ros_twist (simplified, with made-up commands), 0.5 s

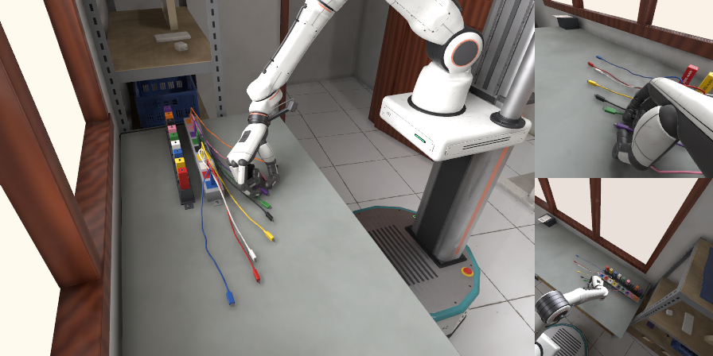R 648 73 3, -20 43 -88, 90 43 1, 8, tips 24 46 154, 25 88 157, 9 62 105, -14 57 94, -30 55 84. Base. Camera 882 820 651, -25 -76 -61, -95 31 0

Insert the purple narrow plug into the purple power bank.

twist: {linear: {x: -0.002, y: -0.002, z: -0.006}, angular: {x: 0.00, y: 0.00, z: 0.00}}
gripper: {position: 0.008}
thumb: {thumb_x: 0.000, thumb_y: 0.000, thumb_z: 0.000}
index: {index_x: 0.000, index_y: 0.000, index_z: 0.000}
middle: {middle_x: 0.000, middle_y: 0.000, middle_z: 0.000}
ring: {ring_x: 0.000, ring_y: 0.000, ring_z: 0.000}
little: {little_x: 0.000, little_y: 0.000, little_z: 0.000}
cmd_vel: {linear: {x: 0.000, y: 0.000}, angular: {z: 0.000}}
